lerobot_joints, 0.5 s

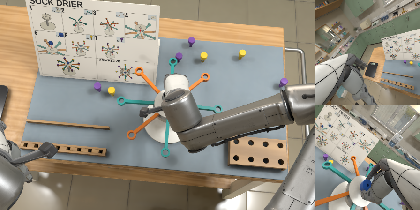R joints 64 94 -92 136 37 -72 117, 520 -438 207, 0 2 -100, 74 -67 -1, 17, tips 15 27 134, 17 72 135, 7 48 68, -11 47 60. L joints 107 38 -65 96 -104 96 -101, 559 -49 483, 0 0 -100, -100 0 0, 104, tips 9 10 133, 25 -112 135, 6 -113 135, -11 -113 131. Torso joints 850. Base. Camera 258 -165 1165, 27 -23 -94, -64 -77 1
{"right_j1.pos": 64.0, "right_j2.pos": 93.5, "right_j3.pos": -91.5, "right_j4.pos": 135.8, "right_j5.pos": 37.1, "right_j6.pos": -72.4, "right_j7.pos": 117.2, "right_grip.pos": 16, "right_thumb_x.pos": 14.7, "right_thumb_y.pos": 27.0, "right_thumb_z.pos": 133.9, "right_index_x.pos": 17.5, "right_index_y.pos": 71.6, "right_index_z.pos": 134.6, "right_middle_x.pos": 7.0, "right_middle_y.pos": 48.2, "right_middle_z.pos": 68.0, "right_ring_x.pos": -11.2, "right_ring_y.pos": 46.5, "right_ring_z.pos": 59.9, "left_j1.pos": 107.1, "left_j2.pos": 37.8, "left_j3.pos": -64.8, "left_j4.pos": 95.7, "left_j5.pos": -103.9, "left_j6.pos": 95.7, "left_j7.pos": -100.8, "left_grip.pos": 100, "left_thumb_x.pos": 8.8, "left_thumb_y.pos": 9.9, "left_thumb_z.pos": 133.1, "left_index_x.pos": 24.9, "left_index_y.pos": -112.5, "left_index_z.pos": 134.8, "left_middle_x.pos": 6.5, "left_middle_y.pos": -112.6, "left_middle_z.pos": 135.3, "left_ring_x.pos": -11.4, "left_ring_y.pos": -113.2, "left_ring_z.pos": 131.3, "t1.pos": 849.8, "forward.pos": 0.0, "left.pos": 0.0, "turn_left.pos": 0.0}

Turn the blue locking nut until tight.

{"right_j1.pos": 69.2, "right_j2.pos": 80.8, "right_j3.pos": -86.3, "right_j4.pos": 128.6, "right_j5.pos": 65.0, "right_j6.pos": -101.9, "right_j7.pos": 154.9, "right_grip.pos": 2, "right_thumb_x.pos": 17.7, "right_thumb_y.pos": 50.7, "right_thumb_z.pos": 126.9, "right_index_x.pos": 19.4, "right_index_y.pos": 54.3, "right_index_z.pos": 129.6, "right_middle_x.pos": 7.0, "right_middle_y.pos": 48.2, "right_middle_z.pos": 67.9, "right_ring_x.pos": -11.1, "right_ring_y.pos": 45.7, "right_ring_z.pos": 60.5, "left_j1.pos": 107.2, "left_j2.pos": 37.7, "left_j3.pos": -64.8, "left_j4.pos": 95.7, "left_j5.pos": -103.8, "left_j6.pos": 95.8, "left_j7.pos": -100.7, "left_grip.pos": 100, "left_thumb_x.pos": 8.8, "left_thumb_y.pos": 9.9, "left_thumb_z.pos": 133.1, "left_index_x.pos": 24.9, "left_index_y.pos": -112.5, "left_index_z.pos": 134.8, "left_middle_x.pos": 6.5, "left_middle_y.pos": -112.6, "left_middle_z.pos": 135.3, "left_ring_x.pos": -11.4, "left_ring_y.pos": -113.2, "left_ring_z.pos": 131.3, "t1.pos": 849.1, "forward.pos": -0.1, "left.pos": -0.1, "turn_left.pos": 0.0}
